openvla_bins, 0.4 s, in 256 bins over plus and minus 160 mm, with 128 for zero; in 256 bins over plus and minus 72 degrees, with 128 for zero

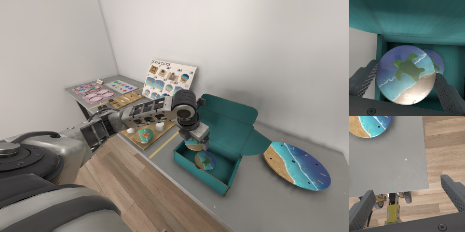R 417 147 109, 9 71 70, 83 33 -44, 104. L 85 94 462, 28 60 75, 66 45 -60, 88. Base. Camera 450, 0 -81 -59

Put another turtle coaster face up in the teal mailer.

128 128 128 128 128 128 241 160 142 110 128 126 127 162 128 128 128
